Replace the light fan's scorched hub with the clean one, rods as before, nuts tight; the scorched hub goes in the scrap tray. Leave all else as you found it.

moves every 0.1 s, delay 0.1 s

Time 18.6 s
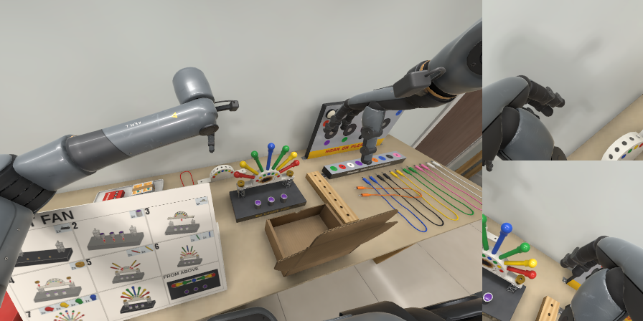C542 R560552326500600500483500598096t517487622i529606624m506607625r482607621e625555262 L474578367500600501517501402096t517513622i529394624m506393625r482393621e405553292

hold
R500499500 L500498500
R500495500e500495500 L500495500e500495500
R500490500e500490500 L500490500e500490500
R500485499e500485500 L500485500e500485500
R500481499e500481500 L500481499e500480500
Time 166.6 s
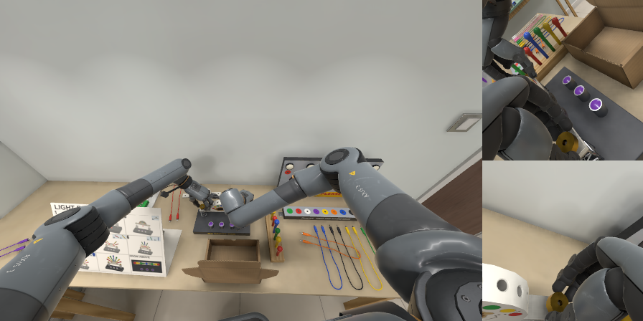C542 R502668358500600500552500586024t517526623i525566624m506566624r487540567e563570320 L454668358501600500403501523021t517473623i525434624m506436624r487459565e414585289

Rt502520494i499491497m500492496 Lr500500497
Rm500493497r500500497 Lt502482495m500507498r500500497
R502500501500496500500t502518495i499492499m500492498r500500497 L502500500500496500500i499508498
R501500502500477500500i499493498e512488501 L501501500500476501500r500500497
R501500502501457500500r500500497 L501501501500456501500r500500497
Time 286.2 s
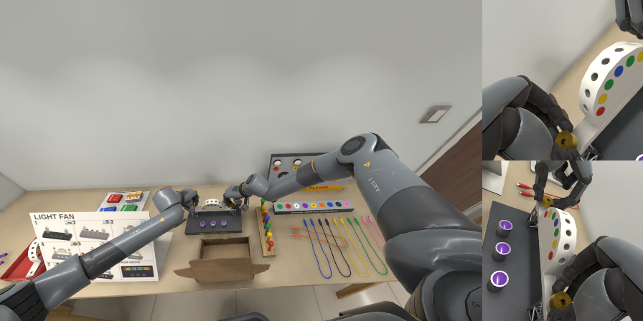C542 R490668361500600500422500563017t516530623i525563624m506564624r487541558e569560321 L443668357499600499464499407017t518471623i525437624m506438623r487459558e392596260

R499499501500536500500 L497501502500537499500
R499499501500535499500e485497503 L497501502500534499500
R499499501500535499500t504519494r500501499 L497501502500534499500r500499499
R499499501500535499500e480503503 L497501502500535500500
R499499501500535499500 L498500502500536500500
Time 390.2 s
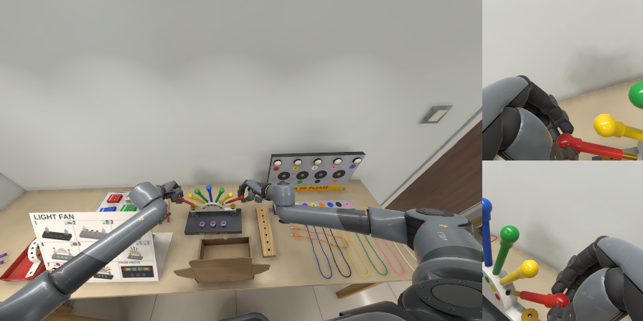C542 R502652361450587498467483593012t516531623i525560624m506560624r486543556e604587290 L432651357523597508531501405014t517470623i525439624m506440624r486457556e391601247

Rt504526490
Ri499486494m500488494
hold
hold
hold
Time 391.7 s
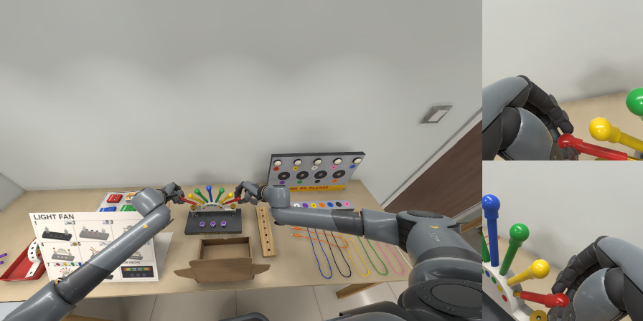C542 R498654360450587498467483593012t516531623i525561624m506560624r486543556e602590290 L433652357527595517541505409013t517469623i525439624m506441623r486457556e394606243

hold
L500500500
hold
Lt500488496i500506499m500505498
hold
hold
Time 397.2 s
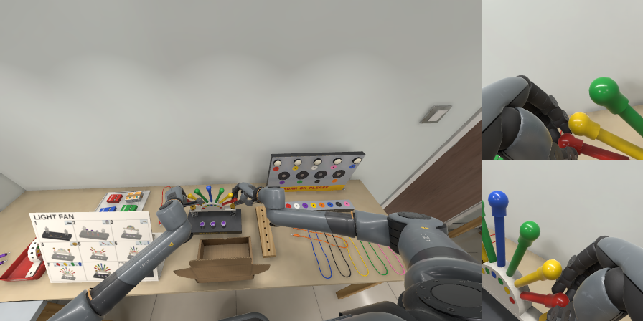C542 R494656360450587498467483593012t517531623i525561624m506560624r486543556e598593291 L436653357502594534554528421013t516469623i525438625m506440624r486457556e404614242

L504503500
L505504500
Rt504528489i499486495 L506503500
L505503500
L504503500
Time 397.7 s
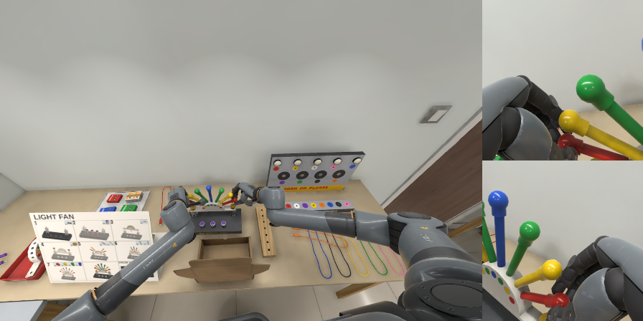C542 R494656360450587498467483593012t517531623i525561624m506560624r486543556e598593291 L439654357502594534554528421013t516469623i525438625m506440624r486457556e405616242

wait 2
Rt503520493i499489496m500491496 Lt502490497i500506498m500504499
Rt501507498i500496499m500497499 Lt501497499i500502499m500501499
Rt500499500i500501500m500501500 Lt500501500i500499500m500499500
Rt500499500m500501500 Lt500501500i500499500m500499500
Rt500499500i500502500m500502500 Lt500502500i500498500m500498500
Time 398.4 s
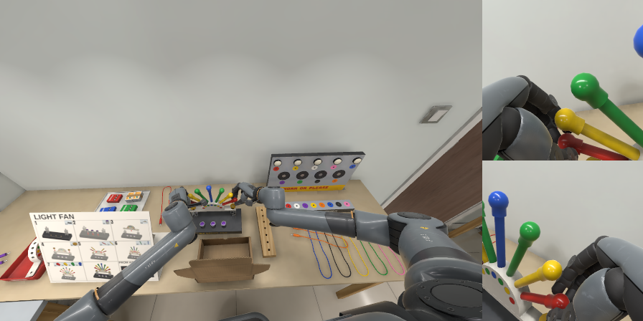C542 R494656360450587498467483593016t516529623i525562624m506561624r486543556e598593291 L440654357502594534554528421016t516470623i525437625m506438624r486457556e406616243

Rt500499500i500503500m500503500 Lt500503500i500498500m500498500
Rt500495500i501507500m500507500r500499502 Lt500506500i501493500m500493500r500501502
Rt501489500i501512500m500514500r500499505 Lt500511500i501487499m500485500r500502505
Rt501488500i501512500m500513500r500497507 Lt501510501i501488500m500484501r500503506
Rt500492500r500498507 Li501493500m500491501r500502507
Rt500497500m500503500r500499505 Lr500501505
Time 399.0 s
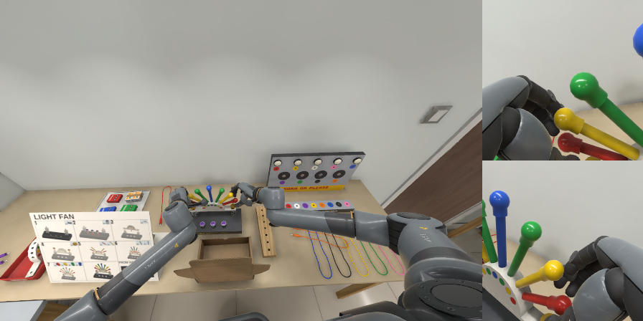C542 R494656360450587498467483593040t517518624i526575624m506575624r487541562e598594291 L440655357502594534554528420041t517481623i526424625m506423624r487459561e406616243

Rr500500503 Lm500501500r500500504
Lt500501500
Rr500500501
L500499500
R501499500
L500499499
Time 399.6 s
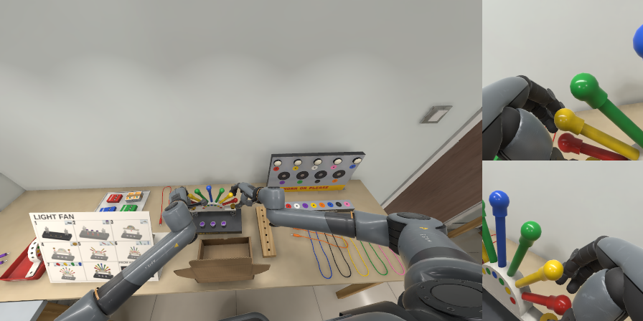C542 R494656360450587498467483593044t517517624i526577624m506577624r487540566e598593291 L440654357502594534554528421044t517483624i526423625m506423625r487460566e406616243

R501498500 L500498499
R502496500 L499495498
R509491500 L495489497
R516487500500500499500 L491483496500501501500
R521481502501498498500 L487478496499505501500
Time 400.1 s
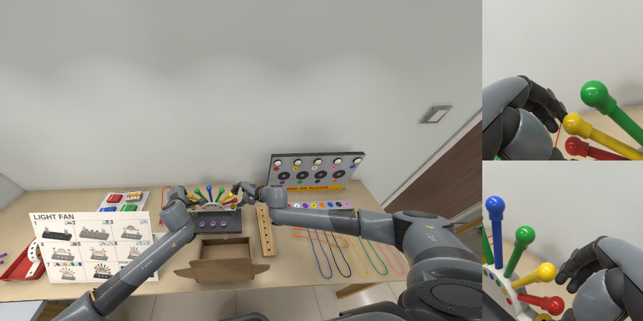C542 R498652360450587498467483593044t517517624i526577624m506577624r487540566e602590290 L438650355502594534553528420044t517483624i526423625m506423625r487460566e404615241

R523477503501494495500 L485477498498511502500e474481497
R519475506503488489500 L485481503496519503500
R514474511505483484500 L486485508495525504500
R512474513505481481500e491433527 L486487509495527505500
R513474513505481480500e488438521 L487488509494528505500
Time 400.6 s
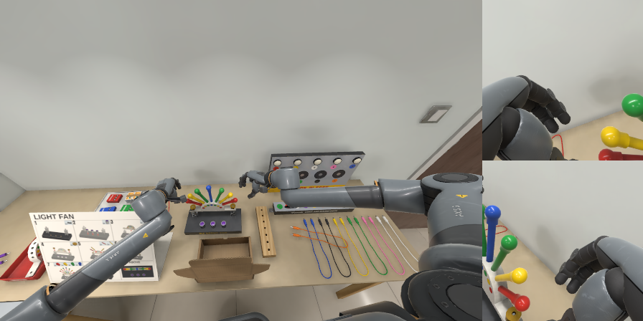C542 R508639364471596496444486581044t517517624i526577624m506577624r487540566e605561300 L431640357506596526519524405044t517483624i526423625m506423625r487460566e388600242

R512476509505482482500 L489487508494528505500
R511478507504484484500 L489486508495528504500
R510482507504487487500 L489486508495528504500
R507487506503490490500 L487487509494528505500
R503493503501494494500 L487487509494528505500
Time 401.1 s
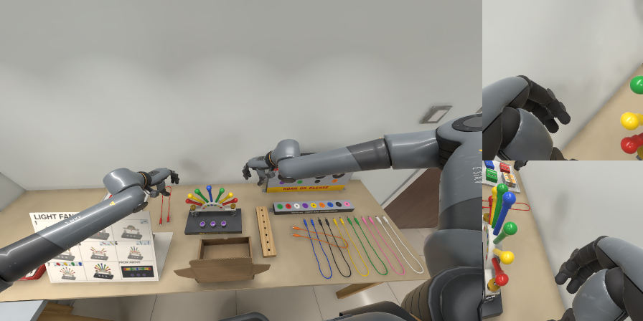C542 R515629368498600500422499563044t517517624i526577624m506577624r487540566e598539306 L424634361506599512466513407044t517483624i526423625m506423625r487460566e378575252

L489487509494527504500
L492488507495525504500
L494490505495523504500
L495492504496519503500
L496494503497515502500
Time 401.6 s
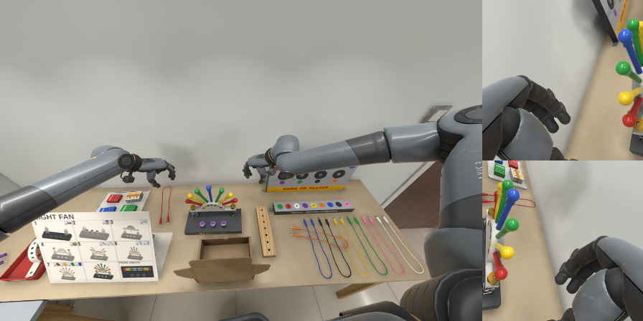C542 R515628369500600500421500561044t517517624i526577624m506577624r487540566e597538306 L419628364501600502429502429044t517483624i526423625m506423625r487460566e381567263

L497498501498508501500
hold
hold
hold
hold
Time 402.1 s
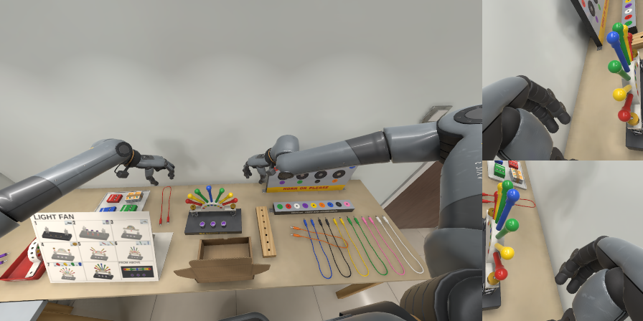C542 R515628369500600500421500561044t517517624i526577624m506577624r487540566e597538306 L418627365500600500424500435044t517483624i526423625m506423625r487460566e382567265

L501500500
hold
L501500500
hold
hold
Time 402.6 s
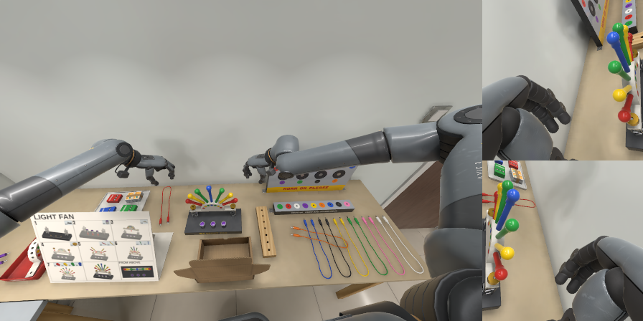C542 R515628369500600500421500561044t517517624i526577624m506577624r487540566e597538306 L418627365500600500425500434044t517483624i526423625m506423625r487460566e382567265

hold
hold
hold
hold
hold
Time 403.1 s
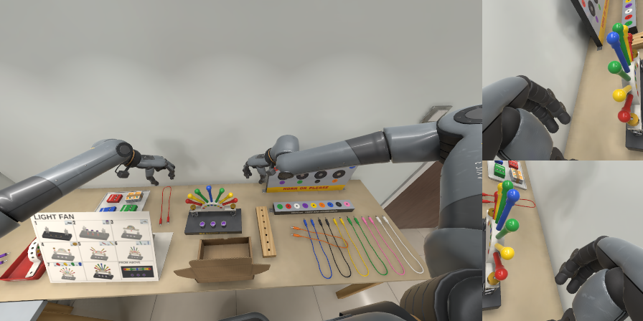C542 R515628369500600500421500561044t517517624i526577624m506577624r487540566e597538306 L419627365500600500425500434044t517483624i526423625m506423625r487460566e382567265

done
